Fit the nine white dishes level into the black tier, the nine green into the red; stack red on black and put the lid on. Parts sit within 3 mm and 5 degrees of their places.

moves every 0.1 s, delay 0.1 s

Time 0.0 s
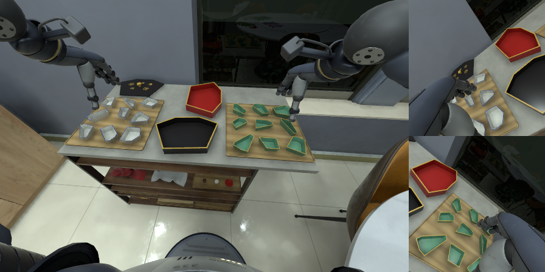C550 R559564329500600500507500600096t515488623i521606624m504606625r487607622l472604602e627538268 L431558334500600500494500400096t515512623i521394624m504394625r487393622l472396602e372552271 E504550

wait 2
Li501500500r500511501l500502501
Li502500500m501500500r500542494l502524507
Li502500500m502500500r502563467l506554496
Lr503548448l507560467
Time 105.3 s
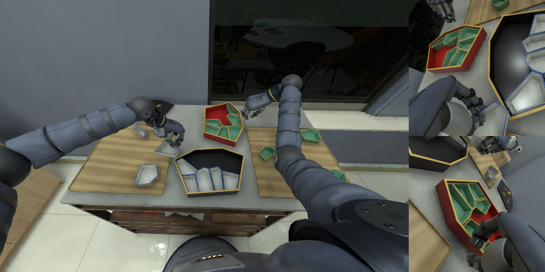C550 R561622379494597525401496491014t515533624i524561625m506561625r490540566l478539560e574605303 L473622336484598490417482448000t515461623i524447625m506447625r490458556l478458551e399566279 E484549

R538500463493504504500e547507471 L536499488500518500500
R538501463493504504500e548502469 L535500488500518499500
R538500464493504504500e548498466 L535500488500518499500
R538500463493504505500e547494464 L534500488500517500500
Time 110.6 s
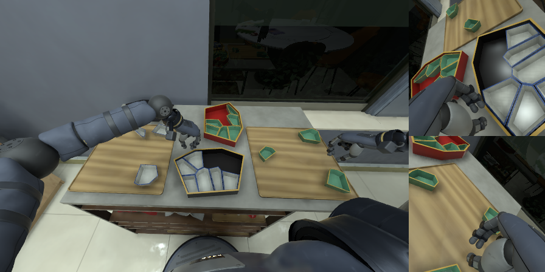C550 R628620322496599490474508596014t515533624i524561625m506561625r490540566l478539560e627587228 L479623340483598498408483465013t515467625i524439625m507439626r490459566l478460559e403567282 E484549

R505506494495516497500e495511498 L453500527504484501500
R505505494495516497500e496507499 L454499527504484501500
R505504493494516497500 L455499527504483501500
R505503494494515498500 L454500527504483502500
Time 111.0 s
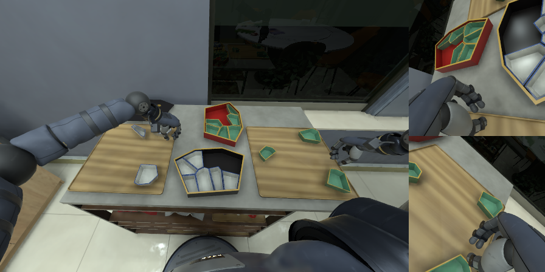C550 R630622319497599483499517599014t515533624i524561625m506561625r490540566l478539560e625589226 L458622351483598499420485442013t515467625i524439625m507439626r490459566l479461560e396566277 E484549

R503505495495512499500 L453501526504484502500
R502507496496510499500 L454500527504484502500e494495496
R502505497 L454500527504483502500e497494499
L455500526504483503500
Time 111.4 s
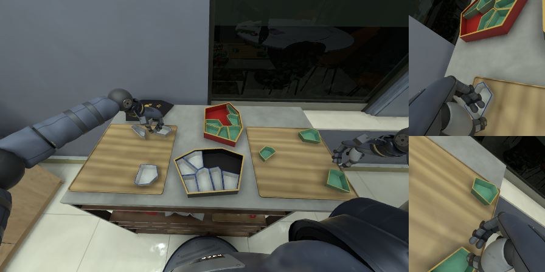C550 R632624316496597477516523596014t515533624i524561625m506561625r490540566l478539560e626589227 L438622363480598500438487423013t515467625i524439625m507439626r490459566l479461560e394564276 E484549

R500499500500500500500 L462503522503486503500
L472506517502490502500
R500500500 L485505510502495501500
hold
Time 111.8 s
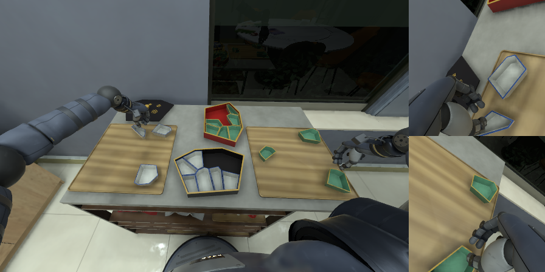C550 R632624316496597477516523596014t515533624i524561625m506561625r490540566l478539560e626589227 L422624372478597499454488412013t515467625i524439625m507439626r490459566l479461560e396565277 E484549

hold
L500500499
hold
L500504500
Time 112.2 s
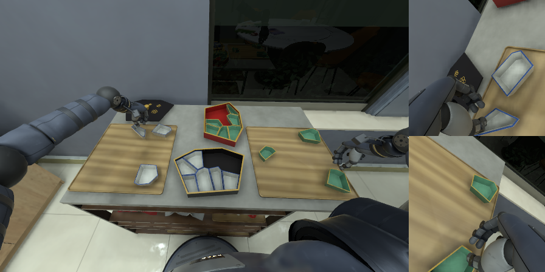C550 R632624316496597477516523596014t515533624i524561625m506561625r490540566l478539560e626589227 L422624372477597500454489412013t515467625i524439625m507439626r490459566l479461560e395565277 E484549

L500508499
L500512499
L500513500
L500513500
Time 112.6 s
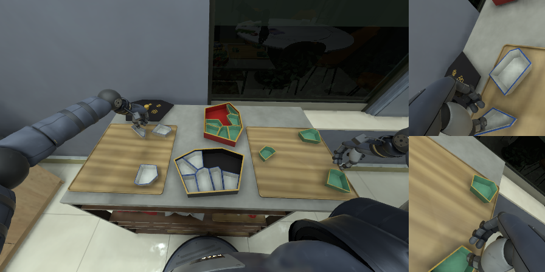C550 R632624316496597477516523596014t515533624i524561625m506561625r490540566l478539560e626589227 L422628372477597500454489412013t515467625i524439625m507439626r490459566l479461560e396567277 E484549

L500513500
L500511500
L500508500
L499506500
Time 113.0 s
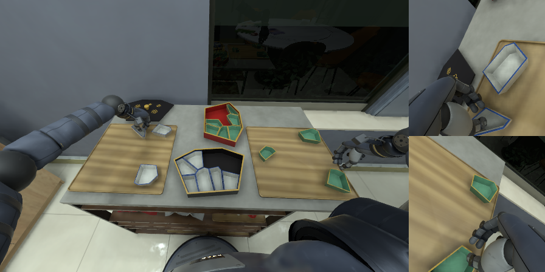C550 R632624316496597477516523596014t515533624i524561625m506561625r490540566l478539560e626589227 L422633372477597500454489412013t515467625i524439625m507439626r490459566l479461560e397570277 E484549

L500504500
hold
hold
Lt500495500i500503501m500505500
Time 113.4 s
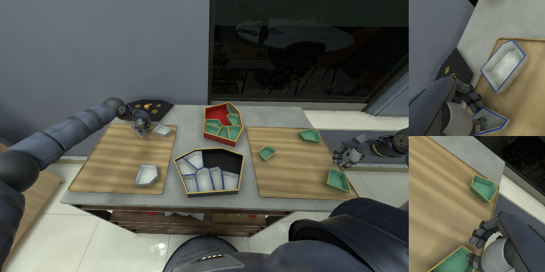C550 R632624316496597477516523596014t515533624i524561625m506561625r490540566l478539560e626589227 L422635372477597500454489412013t515467625i524439625m507439626r490459566l479461560e397570277 E484549

Lt500494500i500504501m500506500
Lt500494500i500506500m500506500
Lt500494499i499508499m500506499
L500498500t500498499i499503499m500502499
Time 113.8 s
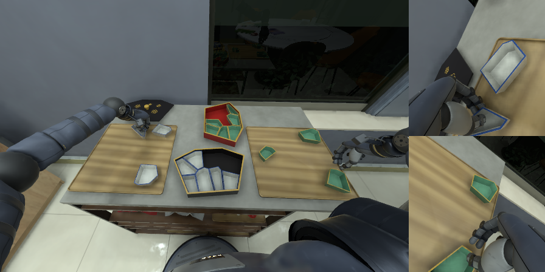C550 R632624316496597477516523596014t515533624i524561625m506561625r490540566l478539560e626589227 L422635372477597500454489412001t515461625i524445626m507446626r490459566l479461560e397570277 E484549

L500490500t501493497i499504498m499504498r500500499l500499499
L499480499t502487495i499505498m499505497r500500497l500500497
L499474499t502484495i499506498m499507497e494485499
L500474498500502500500t502486495r500500497l501500497e494484499
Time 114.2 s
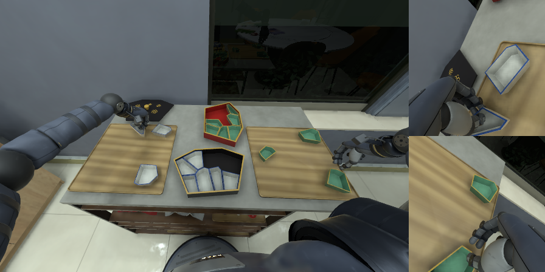C550 R632624316496597477516523596014t515533624i524561625m506561625r490540566l478539560e626589227 L422627372477597500454489412000t515460624i524446625m506446625r490459563l479461557e396566277 E484549

L500483495499507500500i498507497r500500497
L500494492499512500500l501499498
L499500490500516500500t501487495r500500497l500500498
L499501488500518500500
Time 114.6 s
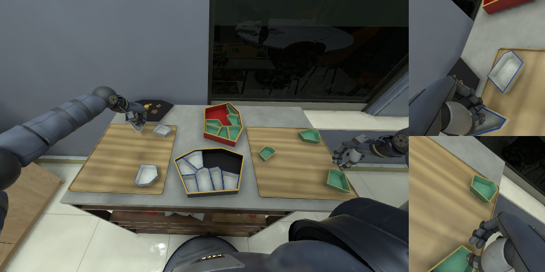C550 R632624316496597477516523596014t515533624i524561625m506561625r490540566l478539560e626589226 L422623369477597503440489421000t515460624i523446625m506446625r490459560l479460555e392565275 E484549

L499500487500518500500r500499497l500500498
L499500488500518500500
L499500488500519499500
L499500488499519499500i499506498m500507496r500499498l500499499
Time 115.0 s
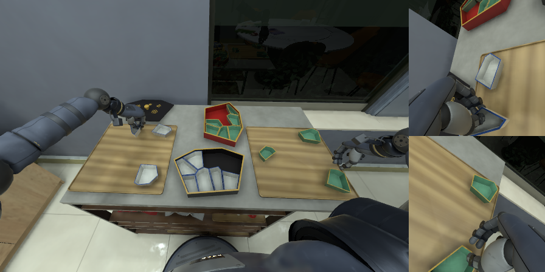C550 R632624316496597477516523596014t515533624i524561625m506561625r490540566l478539560e626589227 L421623364479597510420489441000t515460624i523446625m506446625r490459558l479460553e389567271 E484549

L499500488499519500500
L499500488500519500500
L499500488500518500500r499499499l500499499
L498500488500518500500
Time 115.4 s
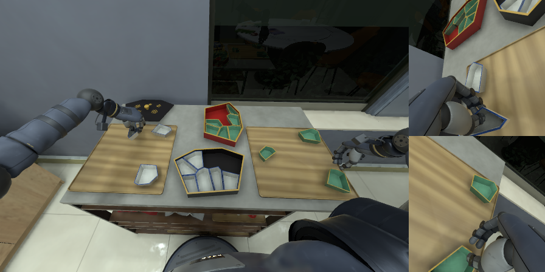C550 R632624316496597477516523596014t515533624i524561625m506561625r490540566l478539560e626589227 L421623359483597515407489466000t515460624i524446625m507446625r490458556l478459552e388569270 E484549

L498500488500519500500e499499500
L499500488499519500500e501498502
L499500488499519500500e501499500
L499500488500518500500
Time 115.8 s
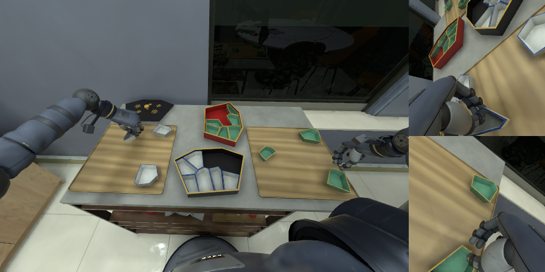C550 R632624316496597477516523596014t515533624i524561625m506561625r490540566l478539560e626589227 L421623354488597519401489494000t515460624i524446625m507446625r490457556l478459551e388569270 E484549

L498500488500518500500
L499500488500519500500
L500500488499519500500
L499500489499518500500
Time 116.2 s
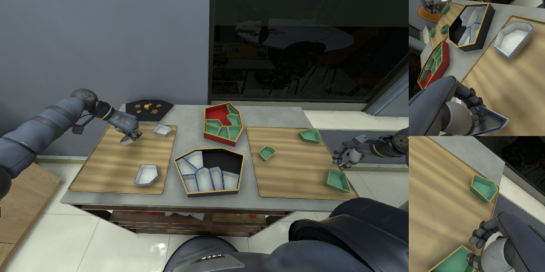C550 R632624316496597477516523596014t515533624i524561625m506561625r490540566l478539560e626589227 L421623348494597522403489522000t515460624i524446625m507446625r490457556l478459551e389569270 E484549

L498500489500518500500
L499500489500518500500
L499500490500516500500
L499500493499512500500
